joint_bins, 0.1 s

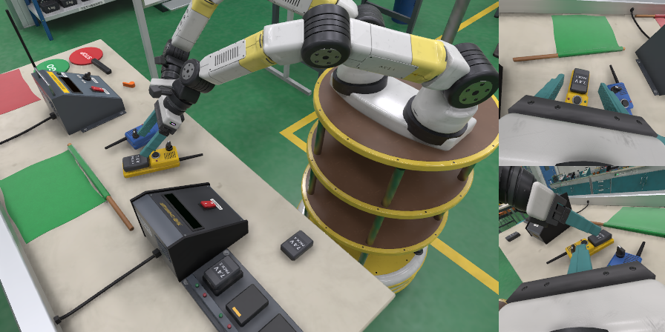R joints 50 55 -1 84 72 71 36, 641 -438 98, 67 64 -36, 69 -72 0, 0. L joints -33 70 21 64 95 -32 77, 729 -386 103, 64 -28 -72, -41 -91 0, 80. Camera 994 418 842, -43 -53 -73, -77 64 -1

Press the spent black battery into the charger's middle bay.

126 130 129 127 129 126 128 0 128 133 130 120 131 127 121 178
